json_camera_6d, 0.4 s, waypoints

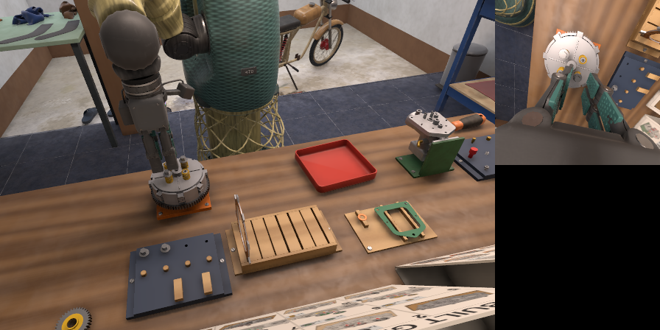R -170 -16 632, 4 76 65, 25 62 -74, 28. Base. Camera 529, -4 -76 -65
{"arm": {"position": [-0.170, -0.016, 0.632], "rotation": [0.968, -0.193, 0.158, 0.245, 0.623, -0.743], "gripper": 0.028}, "base": [0.000, 0.000, 0.000]}

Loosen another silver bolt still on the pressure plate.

{"arm": {"position": [-0.170, -0.015, 0.633], "rotation": [0.968, -0.194, 0.160, 0.247, 0.624, -0.741], "gripper": 0.028}, "base": [0.000, 0.000, 0.000]}
